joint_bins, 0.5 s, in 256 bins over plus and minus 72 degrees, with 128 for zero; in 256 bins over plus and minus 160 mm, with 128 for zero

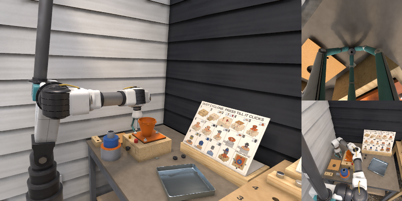R joints 96 -6 -105 49 -87 81 -54, 633 142 17, 3 -8 -100, 32 -94 9, 23, tips 0 -18 199, 15 8 198, -15 9 199. Torso joints 242. Base. Camera -25 -962 579, 55 81 -22, 83 -56 4

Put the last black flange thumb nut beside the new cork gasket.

128 128 128 128 128 128 128 11 128 128 128 128 128 128 128 128 128 128 128 128 128
